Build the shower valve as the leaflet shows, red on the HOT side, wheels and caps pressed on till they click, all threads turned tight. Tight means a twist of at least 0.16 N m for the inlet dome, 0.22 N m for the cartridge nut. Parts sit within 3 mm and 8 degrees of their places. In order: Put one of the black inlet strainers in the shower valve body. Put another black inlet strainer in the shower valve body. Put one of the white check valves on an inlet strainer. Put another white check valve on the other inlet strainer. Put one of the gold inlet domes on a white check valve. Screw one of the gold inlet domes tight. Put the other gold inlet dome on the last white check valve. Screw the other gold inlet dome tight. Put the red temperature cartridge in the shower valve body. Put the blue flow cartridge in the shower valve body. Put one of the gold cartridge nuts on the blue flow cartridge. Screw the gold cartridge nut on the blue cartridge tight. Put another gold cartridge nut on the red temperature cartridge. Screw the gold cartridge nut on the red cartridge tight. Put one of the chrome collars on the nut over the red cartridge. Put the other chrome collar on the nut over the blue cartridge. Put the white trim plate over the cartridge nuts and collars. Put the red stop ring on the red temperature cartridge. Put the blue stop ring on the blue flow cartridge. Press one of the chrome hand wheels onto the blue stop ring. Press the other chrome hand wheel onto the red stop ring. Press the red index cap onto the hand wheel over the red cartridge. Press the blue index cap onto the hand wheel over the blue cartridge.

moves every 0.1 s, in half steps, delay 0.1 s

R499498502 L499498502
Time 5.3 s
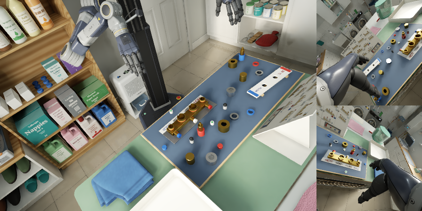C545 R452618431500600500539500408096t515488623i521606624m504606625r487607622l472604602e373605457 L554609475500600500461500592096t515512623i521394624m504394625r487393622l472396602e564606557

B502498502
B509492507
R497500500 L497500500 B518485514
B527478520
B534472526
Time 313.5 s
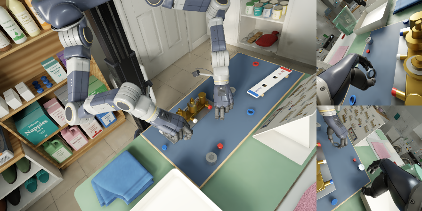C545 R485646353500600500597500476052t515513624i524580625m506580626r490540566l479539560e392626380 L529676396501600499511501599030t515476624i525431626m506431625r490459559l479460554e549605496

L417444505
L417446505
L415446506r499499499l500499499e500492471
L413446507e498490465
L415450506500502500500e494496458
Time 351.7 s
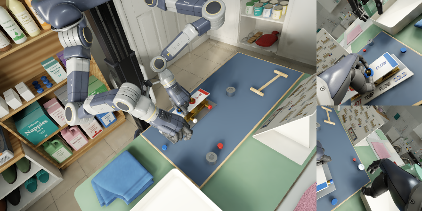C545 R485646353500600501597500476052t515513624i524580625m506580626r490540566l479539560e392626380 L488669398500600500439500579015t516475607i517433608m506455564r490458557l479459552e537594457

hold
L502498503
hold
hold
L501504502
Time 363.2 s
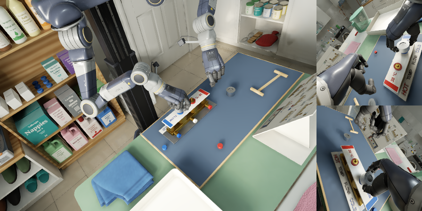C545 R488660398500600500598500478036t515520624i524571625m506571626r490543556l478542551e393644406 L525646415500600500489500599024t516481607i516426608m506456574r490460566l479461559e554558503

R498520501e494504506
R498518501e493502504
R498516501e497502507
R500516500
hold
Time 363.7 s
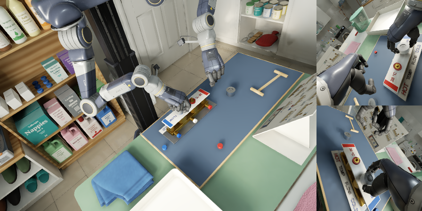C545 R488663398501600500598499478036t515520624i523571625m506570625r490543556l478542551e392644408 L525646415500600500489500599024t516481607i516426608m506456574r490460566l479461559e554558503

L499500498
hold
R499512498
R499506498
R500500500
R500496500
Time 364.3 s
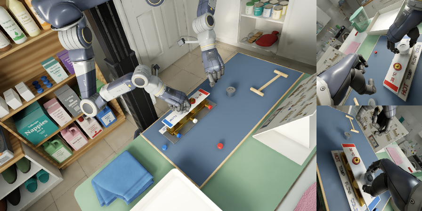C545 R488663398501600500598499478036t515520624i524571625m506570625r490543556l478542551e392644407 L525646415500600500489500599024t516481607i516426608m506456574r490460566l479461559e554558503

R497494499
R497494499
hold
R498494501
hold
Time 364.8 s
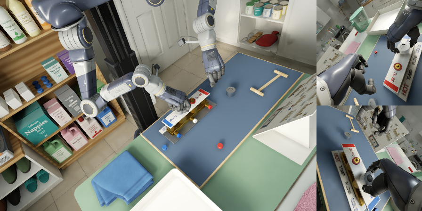C545 R488663398500600500598500478036t515519624i524571625m506570625r490543556l478542551e392644407 L525646415500600500489500599024t516481607i516426608m506456574r490460566l479461559e554558503

Rt502522495i499490498m500489496 L501500504
Rt500508499i500497500m500496499 L514498514e501504523
Rt500499500i500501500m500501500 L532496529e500510550
Rt500498500i500502500m500502500 L553496551e494514578
R498496501500498500500t500498500i500503500m500504500 L570494566e486514598
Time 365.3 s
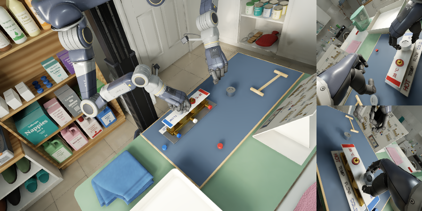C545 R488663398500600500598500478040t515517625i524572625m506571626r490543556l478542551e392644407 L530646419500600500489500599024t516481607i516426608m506456574r490460566l479461559e554559509

Rt500497500i500504500m500504500 L578494573e477500592
R498498501t500494500i500507500m500509500r500500503l500499504 L579494572e472492581
R497478499t500496500r500499504l500499503 L581494571e470508578
R498458501t500498500r500498507l501498506 L581494571e468532579
R508444509t500501500i500502500m500501500r500499504l500500503 L579494572e468546572
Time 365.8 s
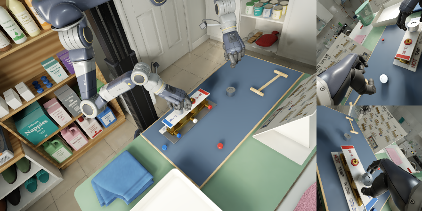C545 R488659398500600500598500479054t515512625i524579625m506581626r490542559l478541554e393644405 L553644438500600499489501599024t516481607i516426608m506456574r490460566l479461559e547560534

R526438517r500501503l500500503 L580494574e469546559
R552456531r500500502l500500502 L579496572e472540548
R575482544r500500502 L573500567
R587506551 L555510550
R590522553r500499501l501500501 L533518531
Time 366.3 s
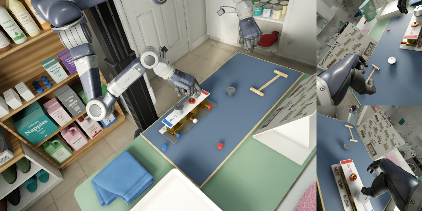C545 R502649406500600500598500479053t515513625i524581625m506581626r490541564l478540558e408635391 L574644457500600499489501599024t516481607i516426608m506456574r490460566l479461559e539572549

R590530553r500499501e585480498 L513512516
R589534554e583478505 Le503498498
R589536551r500500501l500499501e582476518
R589536551r500500501e580474526
R589538551e578472534
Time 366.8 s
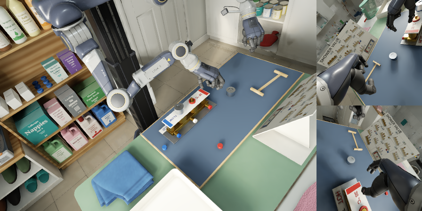C545 R528657420499600500598501479053t515513625i524581625m506581626r490540566l479539559e432629392 L577646460500600500489500599024t516481607i516426608m506456574r490460566l479461559e538575551

R589538551e577470543
R583546548e571472549
R574554542499502498500e563474554
R549554527
R523546513
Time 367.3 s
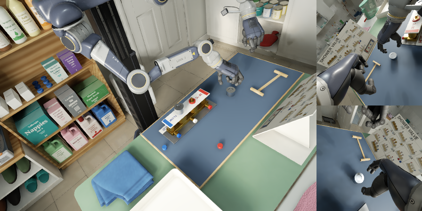C545 R551669434499600500598501478053t515513625i524581625m506581626r490540566l479539560e453621404 L577646460500600500489500599024t516481607i516426608m506456574r490460566l479461559e538575551

R506528501
R498510497501500497500
L497498499
hold
hold
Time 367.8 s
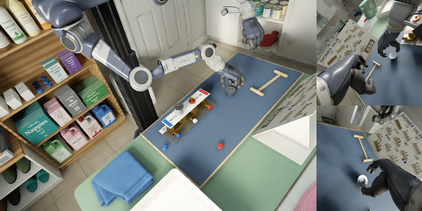C545 R553674434500600500598500478053t515513625i524581625m506581626r490540566l479539560e455620408 L577646460500600500489500599024t516481607i516426608m506456574r490460566l479461559e538575550

hold
L497496499
hold
hold
hold
hold
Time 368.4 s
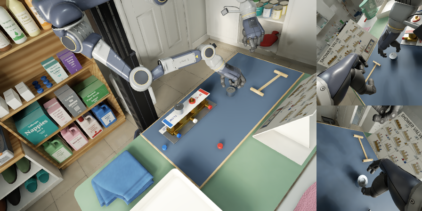C545 R553675434500600500598500478053t515513625i524581625m506581626r490540566l479539560e455621407 L577646460500600500489500599024t516481607i516426608m506456574r490460566l479461559e538575550

R497510502
R497524502
R496538501
R496544501
R496538501
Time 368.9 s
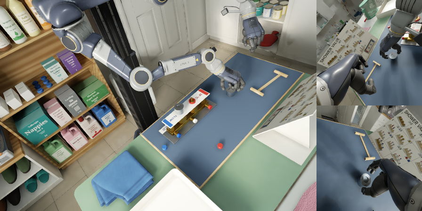C545 R553681435500600500598500478053t515513625i524581625m506581626r490540566l479539560e454622409 L577646460500600500489500599024t516481607i516426608m506456574r490460566l479461559e538575550

R497526499
R497512499
hold
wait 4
R497496499
hold
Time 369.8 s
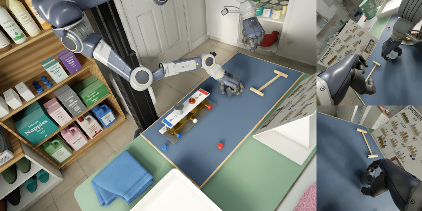C545 R553686435500600500598500478053t515513625i524581625m506581626r490540566l479539560e454623411 L577646460500600500489500599024t516481607i516426608m506456574r490460566l479461559e538575550

hold
R496498501
hold
Rt500505500i500495500m500495500
R497500499
Ri500495500m500494500
R497500499500498500500t500505500i500495500m500494500
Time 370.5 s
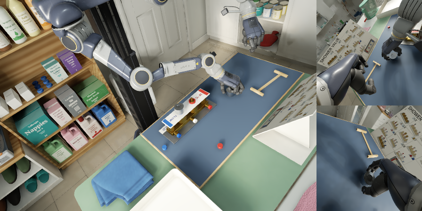C545 R553686434500600500598500478046t515516625i524577625m506577626r490540566l479539560e454623411 L577646460500600500489500599024t516481607i516426608m506456574r490460566l479461559e538575550

Ri500495500m500494500
R497498499t500504500i500495500m500494500
Rt500505499i499498500m500497499
Rt501516496i499494498m500493497r500500498l500501498
R496498501500498500500t502527492i499489497m500489495r500500497l501500497
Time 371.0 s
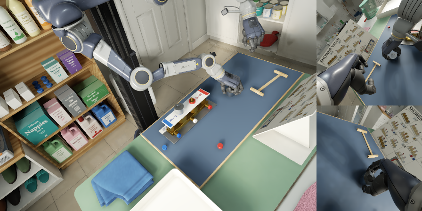C545 R553686434500600500598500479039t515518625i524572626m506571626r490540566l479539560e454623411 L577646460500600500489500599024t516481607i516426608m506456574r490460566l479461559e538575550

Rt502529492i499487497m500487495l501500497
R497490499t502528492i498485497m500486495r500500497l501501497
R497476499r500500497l501500497
R491456497r500500497l500500498
R478436493r500500497l500500498e489496469
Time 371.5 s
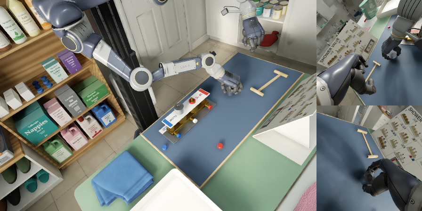C545 R553684434500600500598500480036t516521624i524572625m507571625r490540562l479540555e454623410 L577646460500600500489500599024t516481607i516426608m506456574r490460566l479461559e538575550

R461428485e477500458
R443430473r500501497l500501498
R427438467
R418448463
R415458463500502500500r499501499l500501499
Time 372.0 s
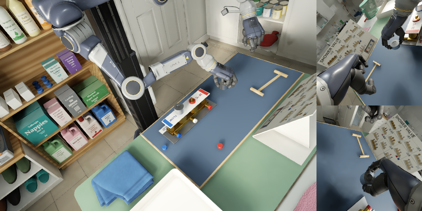C545 R541667429501600500598499480036t516521624i524572625m507571625r490541558l479540552e444625399 L577646460500600500489500599024t516481607i516426608m506456574r490460566l479461559e538575550

R414464461e434522469
R411466461499500503500
R410468459499500503500r500501499l500501499
R414472461
R418476463
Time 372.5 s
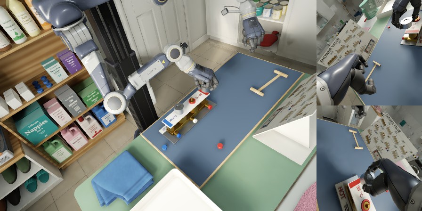C545 R518656418501600500598499479036t516521624i524572625m507571625r490542557l478542551e425633392 L577646460500600500489500599024t516481607i516426608m506456574r490460566l479461559e538575550

R431486469e442516500
R453502481e459512503
R474508491e477508506
R488504496e492502503
hold
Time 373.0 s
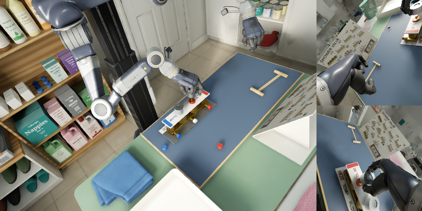C545 R504654411501600500598499479036t516521624i524572625m507571625r490542556l478542551e411638394 L577646460500600500489500599024t516481607i516426608m506456574r490460566l479461559e538575550

hold
hold
R496512501500502500500
R496524501
R496526501
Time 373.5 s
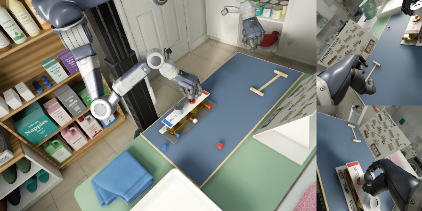C545 R503656411500600500598500478036t516521624i524572625m507571625r490542556l478542551e410638394 L577646460500600500489500599024t516481607i516426608m506456574r490460566l479461559e538575550

R497522502
hold
R496502501
hold
hold
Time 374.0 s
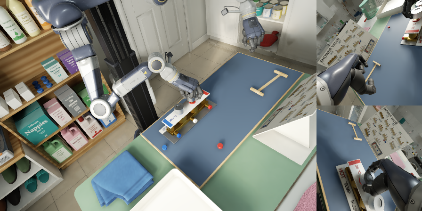C545 R503660411500600500598500478036t516521624i524572625m507571625r490542556l478542551e408640397 L577646460500600500489500599024t516481607i516426608m506456574r490460566l479461559e538575550

R497504499
R497510499
R497516499
R497520499
R497516499t501528492r500501500
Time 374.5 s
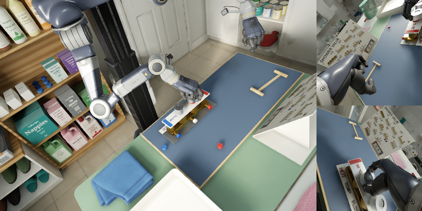C545 R503663411500600500598500478036t516521624i524572625m507571625r490542556l478542551e407641398 L577646460500600500489500599024t516481607i516426608m506456574r490460566l479461559e538575550

R496514501
hold
hold
hold
hold
R496506501
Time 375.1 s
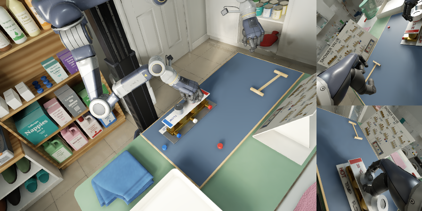C545 R503664411501600500598499478035t515521624i524572625m507570625r490543556l478542551e406641399 L577646460500600500489500599024t516481607i516426608m506456574r490460566l479461559e538575550

R496500501
R496496501
R496492501
R496492501
hold
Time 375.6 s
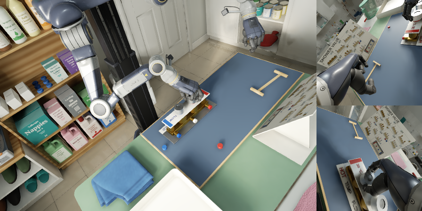C545 R503663411500600500598500478035t515521624i524572625m507571625r490543556l478542551e406641399 L578646460500600500489500599024t516481607i516426608m506456574r490460566l479461559e538575550

hold
Rt500514497i500493498m499493498 L486504483t500499499i500501499
Rt500499500i500499500m500499500 L476510461t501497499i501504499m500500498r500500499l500500499
R497494499500498500500t500498500i500501500m500501500 L463518438t501500500i500501500m500501500r500500501l500501500e531492460
Rt500497500i499502500m501502500 L454524420t500498500i500502500m500500499r500500499l500500499e538488446
Rt500497500i500504500m500504500 L448526412t500499500m500500501r500500501l500500501e543488428
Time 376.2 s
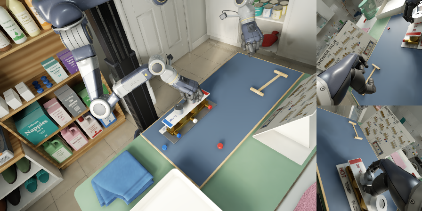C545 R503663411500600500598500478039t515519624i524573626m506572626r490543556l478542551e406641399 L573649452500600500489500599021t516479606i517429607m506456573r490460565l479461559e542575546

R496496501t500493500i500508500m500508500r500499502l500499501 L448526407i500502500e542488419
R496480501t500495500i500506500r500500504l501497503e509490484 L448528407500498500500t501497499i501504499m500500498r500500498l500500498e540486408
R496458498i500503500r500499504l501498506e515480476 L448528407t501499500i500499500m500500501r499500500l501500500e534486400
R491438489500510500500r500499503l501498505e522478476 L448526407m500500501e528490395
R479428476500522500500r500497504l500500502e524482474 L448528407l500500501e520500393
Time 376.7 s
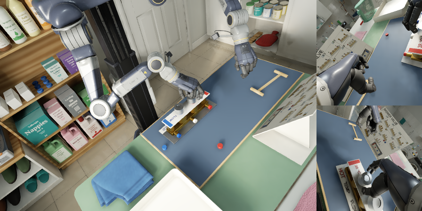C545 R503658411500600500598500479053t515513624i524581625m507580626r490543560l479540554e408639395 L560657427500600500489500599018t517477606i517431607m506457573r490460565l479461558e553571522

R462436453500528500500r500498504l500500502e504488481 L448528407r500500501e511510394
R447452432500530500500t500501500r500499504l500500502e481496489 L447528406e505522398
R438470418500532500500e463502498 L446526408e496532404
R433484415500534500500l500500502e456508506 L446526408499498498500e488538407
R433494415500534500500r500500501e454510514 L448528407e481540407
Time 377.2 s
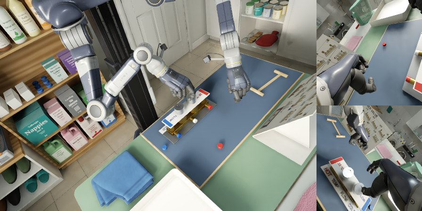C545 R492643396500600500589500455053t515513624i524581626m507581626r490540565l478539558e406637392 L546665401500600500489500599019t517477606i517429607m506456574r490460566l478461559e555574494

R435498413500532500500 L449528409e473540410
R436502415499530503500 L451528408e464538406
R441506422499530503500l501500500 L451528408e456538409
R456514441500524500500 L450530411e448540412
R471520464500516500500 L453532418e443540422
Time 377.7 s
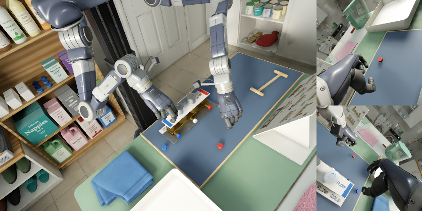C545 R475643373500600500571500430052t515513624i524581626m507581626r490540566l478539560e395640397 L532673375500600500488500599019t517477606i517429607m506456574r490460566l478461559e547585469

R487514487498508501500 L466532441498498501500e451536444
R497504499 L482528466
L494518487
R501498504 L499504498
L501498502499500498500
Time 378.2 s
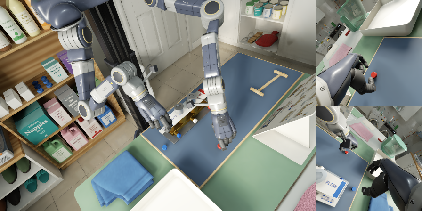C545 R471646368500600500566500425052t515513624i524581626m507581626r490540566l479539559e392641401 L524681361499600500487500599019t517477606i517429607m506456574r490460566l478461559e536593455

hold
hold
hold
hold
R502500503
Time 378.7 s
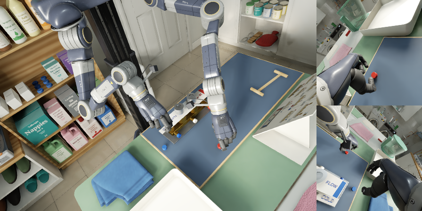C545 R471646368500600500566500425052t515513624i524581626m507581626r490540566l479539559e392641400 L524681361500600500487500599019t517477606i517429607m506456574r490460566l478461559e535593455

L501498504
R501498504
hold
hold
hold
L498506504
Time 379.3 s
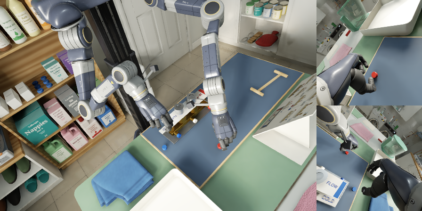C545 R472646368500600500566500425052t515513624i524581626m507581626r490540566l479539559e393641400 L525681361500600500487500599019t517477606i517429607m506456574r490460566l478461559e536593455

L499516503
L499528503
L499532503
L497528502
L499518503
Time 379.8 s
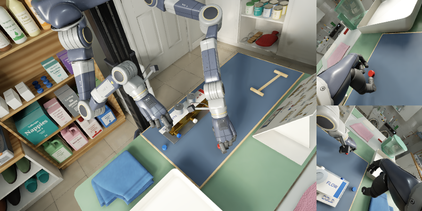C545 R472646368500600500566500425052t515513624i524581626m507581626r490540566l479539559e393641400 L525688361500600500487500599019t517477606i517429607m506456574r490460566l478461559e534597455

L499510503
hold
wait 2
Lt500495500i500504500
L498498504500498500500
Li500504500
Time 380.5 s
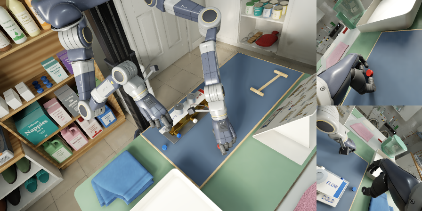C545 R472646368500600500566500425052t515513624i524581626m507581626r490540566l479539559e393641400 L525690361500600500487500599018t517476606i517430607m506456574r490460566l478461559e532599454

Lt500498500i500504500
Li500504500
Lt500499500i500504500
L499498503500498500500t500497500i500505500
Lt500497500
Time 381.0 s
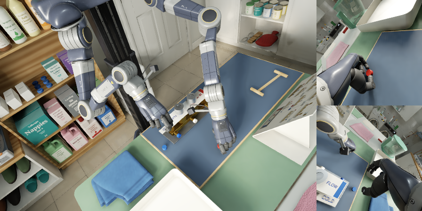C545 R472646368500600500566500425052t515513624i524581626m507581626r490540566l479539559e393641400 L525690361500600500486500599010t517472606i518436607m506457574r490460566l478461559e532599454

Lt500496500i500505500
Lt501497498i501503498m500500499r500500499
Lm500500498r500500498l501500499
L499496503500498500500t501495497i501506497m500500497r500500497l501500498
L498484504t500495498m500500497
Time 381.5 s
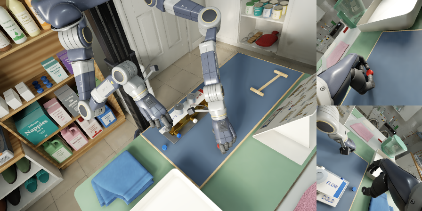C545 R472646368500600500566500425052t515513624i524581626m507581626r490540566l479539559e393641400 L525690361500600500485500599008t518470606i518437608m506456573r490460565l479461559e532599454

L497466507t500494498i501508497m500500497r500499497l500500498e514472503
L490444521m500500497r500500497l500500498e530452516
L483428540t500493497i502509496m500500497l500500498e543442532
L475426560500502500500t500492496m500500497r500500497l501499498e547442541
R499500503 L469432573i502510495m500500497r500499498l501499498e545448554
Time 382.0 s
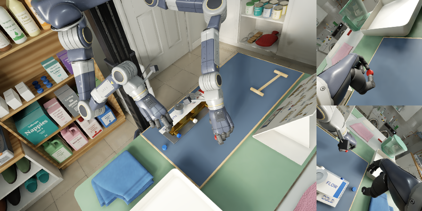C545 R472646368500600500566500425052t515513624i524581626m507581626r490540566l479539559e393641400 L522676366500600500485500599008t518470607i518438608m506456568r490460561l479461555e539589458

L466440583t500491496m500499498e540456557
L463444585t500490495i502511494r500499499l500499499e534462554
Re502500496 L462448588t500489495r500499499e529468558
L462448588i501512494m500500501e525468555
L461448586500502500500t500488494i501512493e521470553
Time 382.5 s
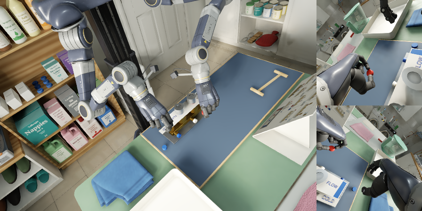C545 R472646368500600500566500425052t515513624i524581626m507581626r490540566l479539559e393642400 L513661389500600499485501599008t518470607i519438608m506455566r490459559l479459553e549578473

L461452586t501487494i502513493e517476554
L465462581t501487493e512482547
L470480570t501486493i503514492e507492536
L479502548
L486518526t501485492i503515491m500500499
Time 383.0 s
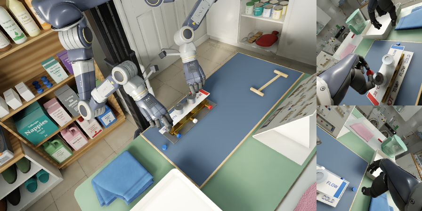C545 R472646368500600500566500425052t515513624i524581626m507581626r490540566l479539559e393641400 L505652409501600499486501599008t518470607i518438608m506456567r490459559l479459553e554573487

L493516512t501484492i503516491m500500498r500499499l500500499
Lt501488494i502512493m500500497r500499498l500499498
Lt500490495i502511495
Lm500499498r499499498
L498500501l500500499
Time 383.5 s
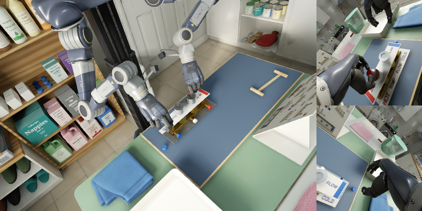C545 R472646368500600500566500425052t515513624i524581626m507581626r490540566l479539559e393641400 L504654411500600500486501599008t518470607i518438608m506456564r490458557l478458552e554576489

L496510501501502502500
L496522501
L496526501
L497522502
L499512503
